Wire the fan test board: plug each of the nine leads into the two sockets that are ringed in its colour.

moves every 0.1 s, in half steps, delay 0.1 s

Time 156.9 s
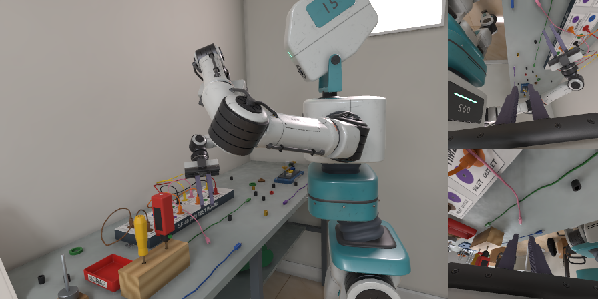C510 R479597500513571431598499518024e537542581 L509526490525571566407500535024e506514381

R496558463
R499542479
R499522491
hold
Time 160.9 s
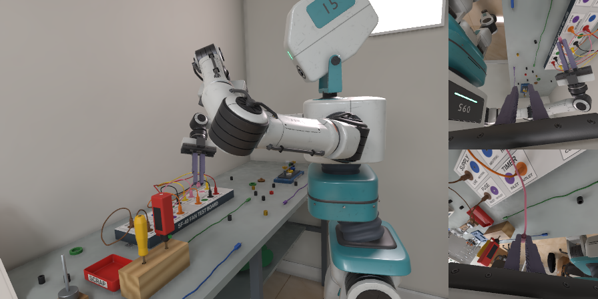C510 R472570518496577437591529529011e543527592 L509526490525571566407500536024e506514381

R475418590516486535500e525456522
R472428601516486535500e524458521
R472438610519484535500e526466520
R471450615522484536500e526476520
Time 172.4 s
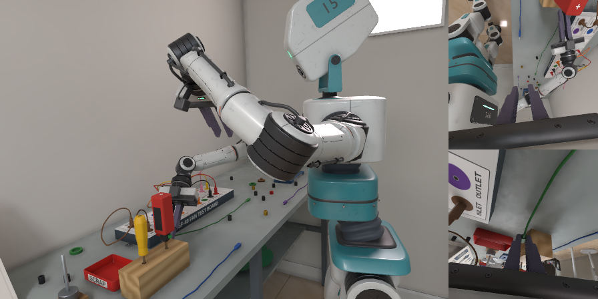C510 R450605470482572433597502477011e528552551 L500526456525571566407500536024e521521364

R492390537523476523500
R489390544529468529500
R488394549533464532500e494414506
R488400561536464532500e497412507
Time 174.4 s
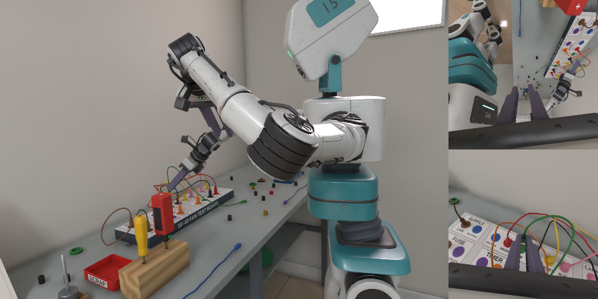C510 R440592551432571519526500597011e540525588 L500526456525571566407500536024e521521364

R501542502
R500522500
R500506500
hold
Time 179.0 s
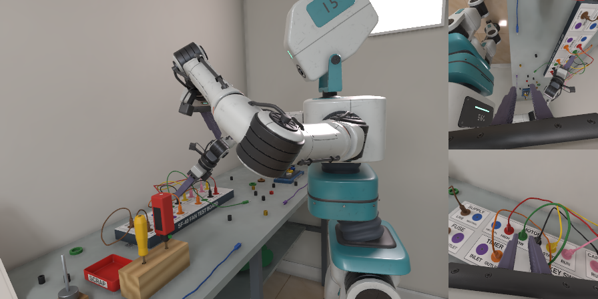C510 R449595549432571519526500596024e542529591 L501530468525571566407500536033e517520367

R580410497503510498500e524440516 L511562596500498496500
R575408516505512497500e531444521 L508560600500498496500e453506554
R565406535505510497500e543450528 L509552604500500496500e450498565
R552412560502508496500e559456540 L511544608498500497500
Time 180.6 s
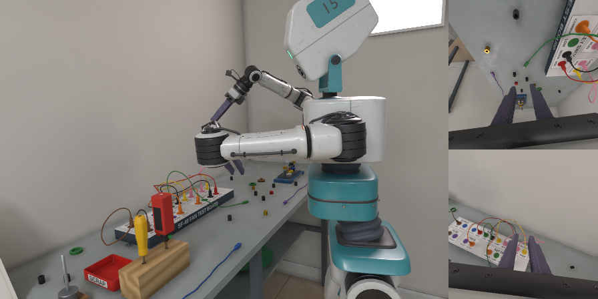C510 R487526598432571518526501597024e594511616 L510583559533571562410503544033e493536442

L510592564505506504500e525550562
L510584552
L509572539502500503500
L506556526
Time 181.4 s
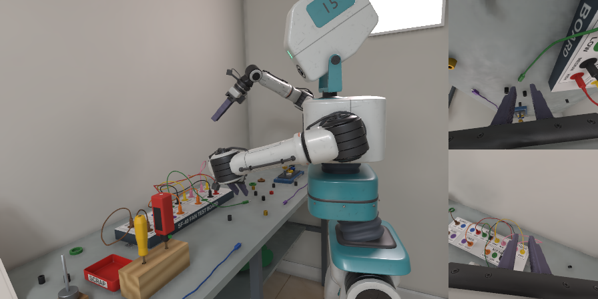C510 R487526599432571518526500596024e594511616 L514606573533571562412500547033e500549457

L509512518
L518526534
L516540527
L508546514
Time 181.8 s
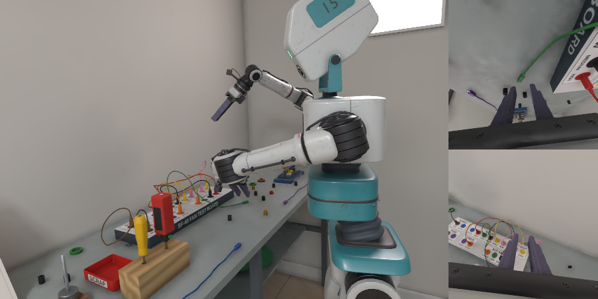C510 R487526599432571518526500596024e594511616 L516610578533571562412500547033e503551461

L503540505
L501528502
L500516500
hold
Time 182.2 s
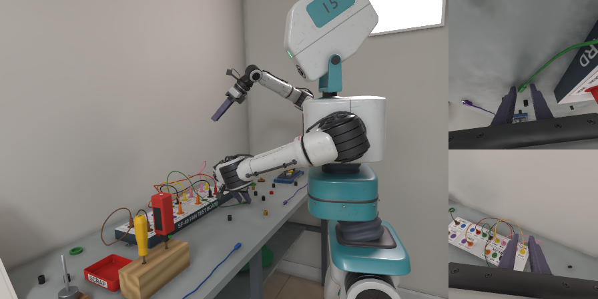C510 R487526599432571518526500596024e594511616 L517618579533571562412500547033e506556464

hold
L500504500500500500467
hold
hold
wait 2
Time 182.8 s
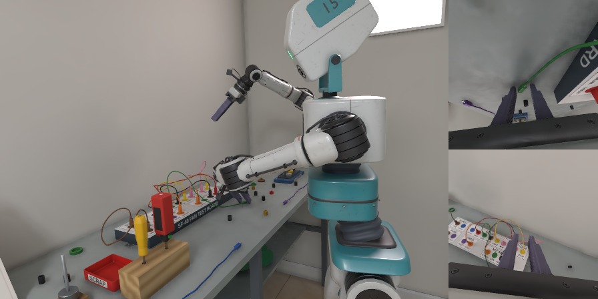C510 R487526599432571518526500596024e594511616 L517618579533570563412500547024e506556463

L498504501
hold
hold
hold
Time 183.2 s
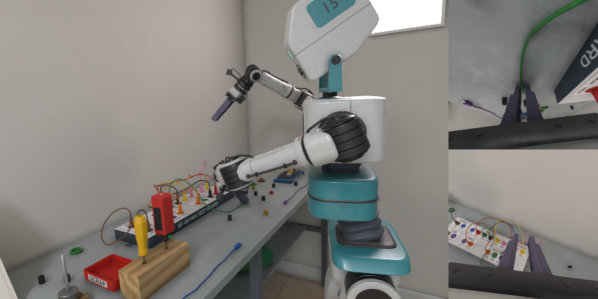C510 R487526599432571518526500596024e594511616 L517618579533570563412500547011e506556463

hold
L489482497
L477458493499500503500e481470492
L466430490502508511500e476450487
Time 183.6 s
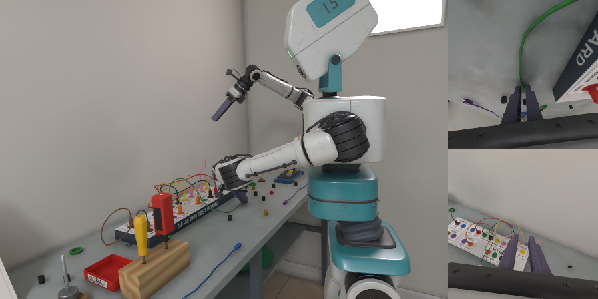C510 R487526599432571518526500596024e594511616 L515613578532571563412499547011e505553462

L460416487506518522500
L458422488510530536500
L460434491511538549500
L459440494511542554500
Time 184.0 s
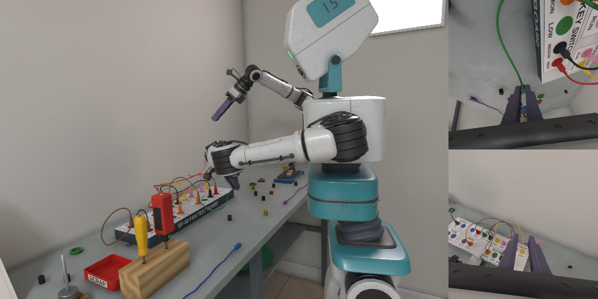C510 R487526599432571518526500597024e594511616 L507598575528574561423478560011e501544460

L459442494511542554500
L461444493509542553500e492450495
L461446493507542554500
L458450492506542552500
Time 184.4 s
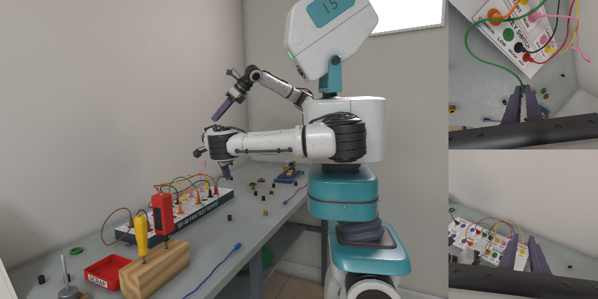C510 R487526599432571518526500596024e594511616 L497584574513579560468446578011e498531459

L456452493506542552500
L453460491504540554500
L452466489503540556500
L451474488501542556500e495470484
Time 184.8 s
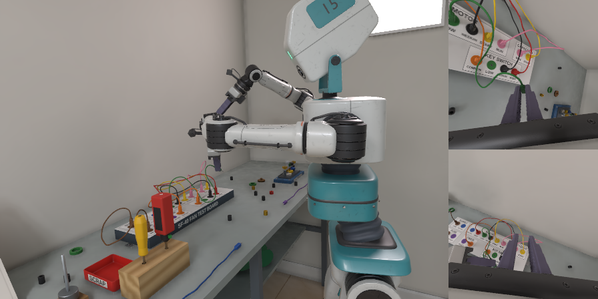C510 R487526599432571518526500596024e594511616 L487575572499580561518441578011e497525456

L451482488498542555500
L452490487498540555500
L455500487497540558500
L465518488494538557500
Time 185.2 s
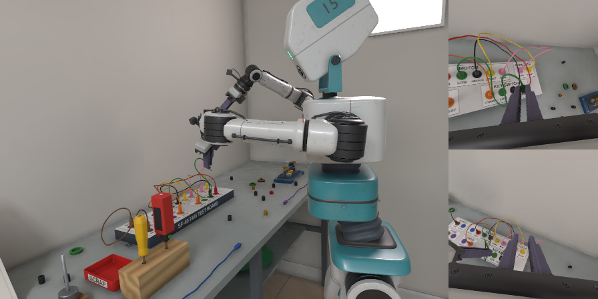C510 R487526599432571518526500597024e594511616 L476572569484577562564460566011e496521453

L476538491493538555500
L488562496492534554500e496510493
L499580498491530547500e499518503
L503584501494518529500e501528506
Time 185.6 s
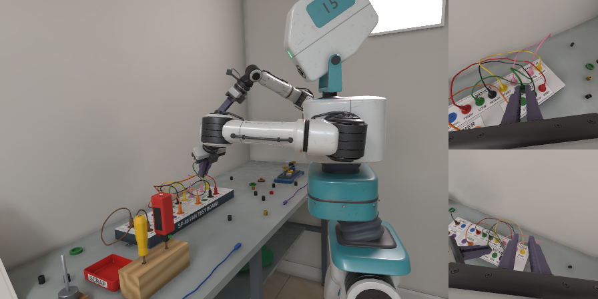C510 R487526599432571518526500597024e594511616 L473583567472572563587491549011e495523451

L500580500499508510500
L499562498
L499542498
L500520500500498500500
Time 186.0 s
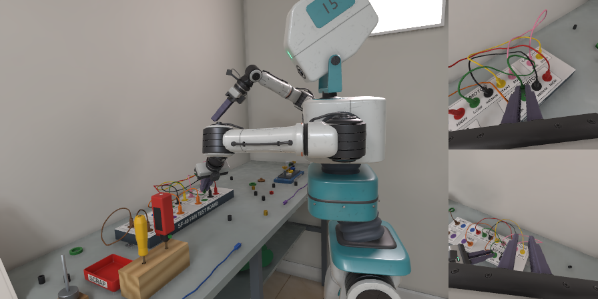C510 R487526599432571518526500596024e594511616 L473598567470571564590500543011e495530452

L500506500
hold
hold
L500504500
L499510498
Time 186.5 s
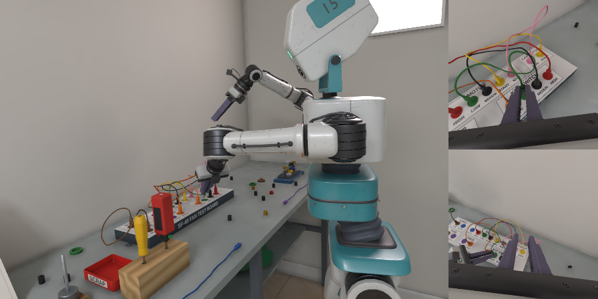C510 R487526599432571518526500596024e594511616 L473600567469571564590500544011e495532452

L502512499
L500512500
L500514500
L500516500
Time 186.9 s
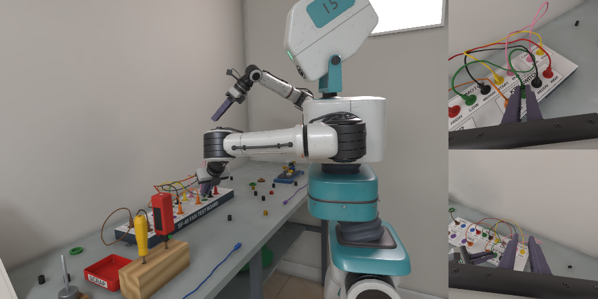C510 R487526599432571518526500596024e594511616 L473602567469570564590500544011e496534452

L501512497
hold
hold
L501516497496500498500
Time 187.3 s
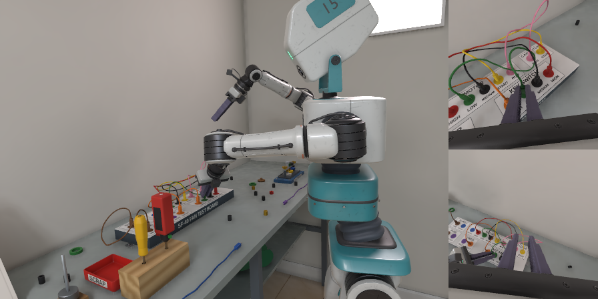C510 R487526599432571518526500596024e594511616 L473604567469570564590500544011e496535452

L501528497493500497500
L502532496e505504509
L502532496493500497500
L501530495
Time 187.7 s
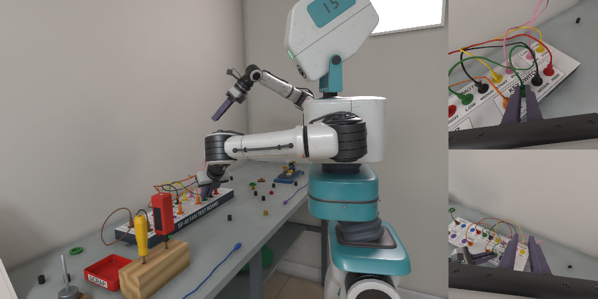C510 R487526599432571518526500597024e594511616 L473605568469570564590500544011e496535453

L501528495
L500514496496500498500
L501500497497500499500
L501496497498498501500
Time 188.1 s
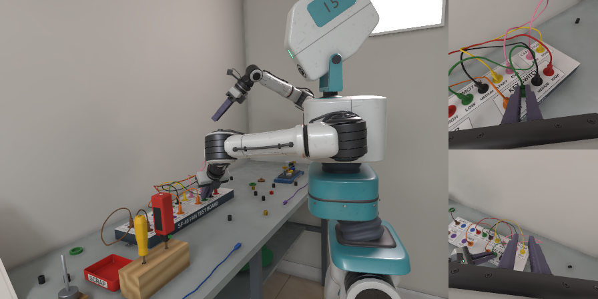C510 R487526599432571518526500596024e594511616 L473605568469570564590500543011e496535453

hold
L501496497500500500500
hold
hold
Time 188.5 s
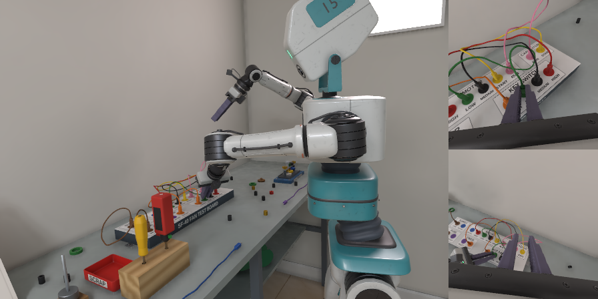C510 R487526599432571518526500596024e594511616 L473605568469570564590500544011e496536453

L501496497499500498513
hold
hold
hold
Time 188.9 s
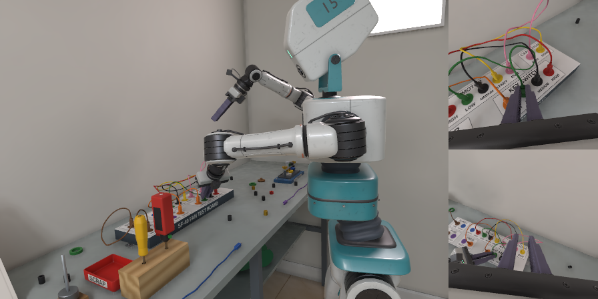C510 R487526599432571518526500597024e594511616 L473605567469571564590499544019e496535452

hold
hold
hold
hold
L508484486
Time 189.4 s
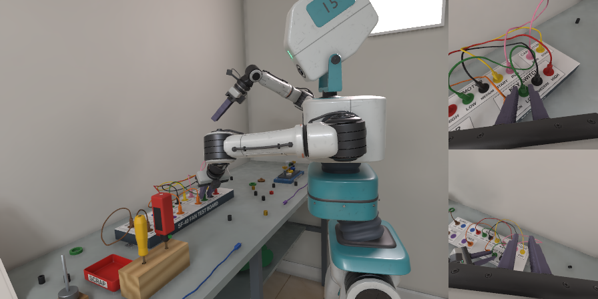C510 R487526599432571518526500597024e594511616 L473605567469571564590499544024e496535452

L514464468
L520444448499498498500e481458449
L531432435500494493500e483448436
L536424427500482481500e488444437
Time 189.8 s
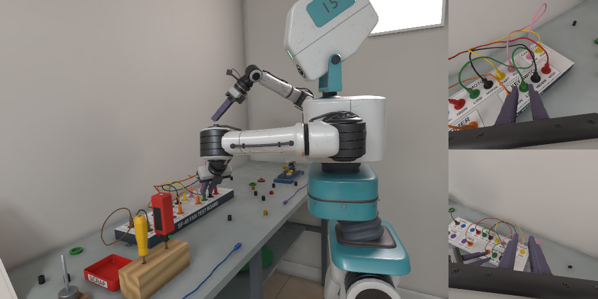C510 R487526599432571518526500597024e594511616 L476597561469571563590499544024e493530445

L536420425499470468500
L536422425499462456500
L533426427500456449500
L529434424500452449500
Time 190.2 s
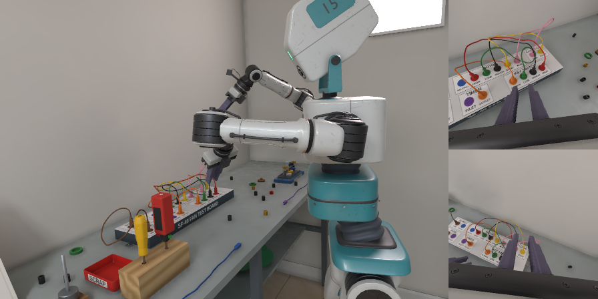C510 R487526599432571518526500596024e594511616 L484580544473577558577481561024e491519431

L526440419500452449500e506468440
L525450413500452449500
L522460408500452449500
L520474404501452448500
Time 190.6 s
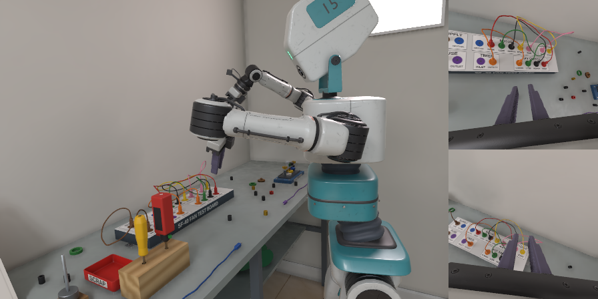C510 R487526599432571518526500597024e594511616 L490567526484585551538458582024e493513417

L520482402501452448500
L519492400501452448500e526514407
L519500400501452448500e534518405
L518512401500452446500e541526405
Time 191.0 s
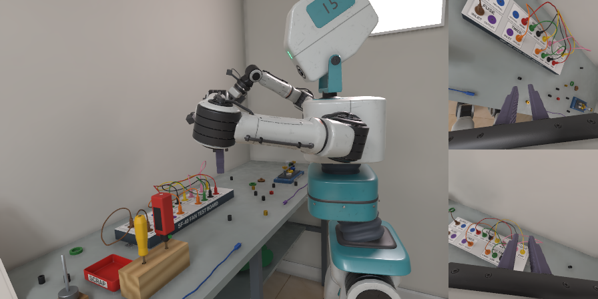C510 R487526599432571518526500597024e594511616 L494562502500587550482451585024e499516392

L515526405500452446500
L515544412501452448500
L512560418501454448500
L509574429503456447500
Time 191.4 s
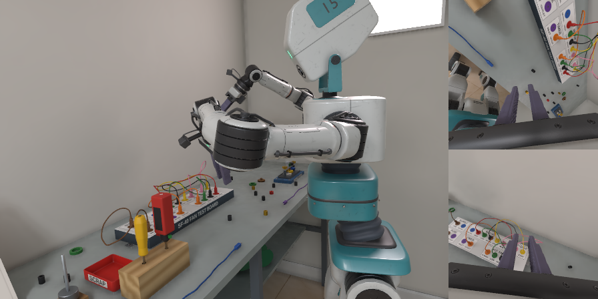C510 R487526599432571518526500597024e594511616 L498569482515583554436467569024e512525372

L506584443504456449500
L507596456502462457500
L509602469503470466500
L510592485501482478500
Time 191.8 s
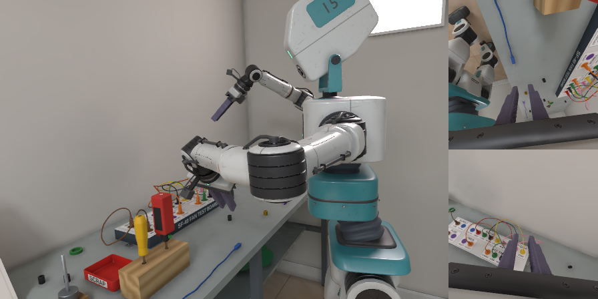C510 R487526599432571518526500597024e594511616 L500589470526573563411493544024e522533363

L509578499499492491500e496518505
L510560508e489508509
L506540510500500500500e489506509
L503520505e494506506
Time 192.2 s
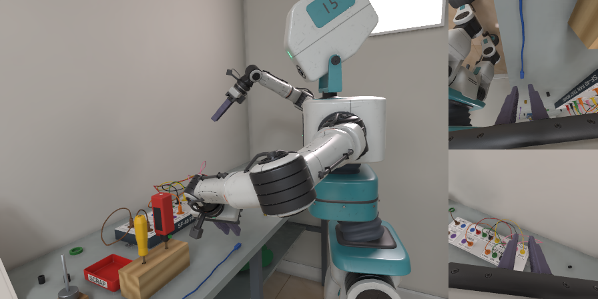C510 R487526599432571518526500596024e594511616 L502605470527571565408500539024e520536364

hold
hold
hold
hold
L507510519
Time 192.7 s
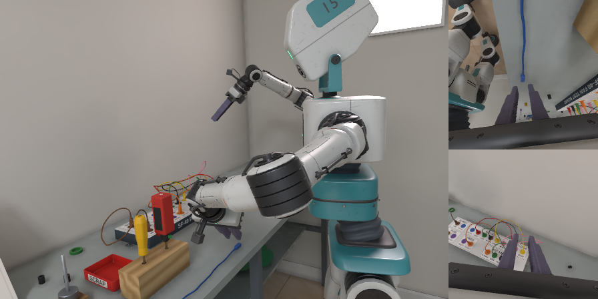C510 R487526599432571518526500596024e594511616 L502606470527571565408500539024e520536364

L512524535
L510540529
L507546515
L503540505
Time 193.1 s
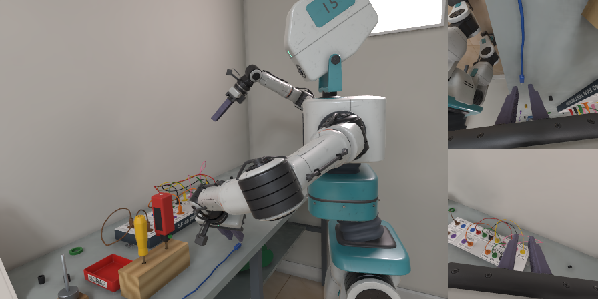C510 R487526599432571518526500596024e594511616 L504612476528571565408500539024e517539368

L501528502
L500514500
hold
hold
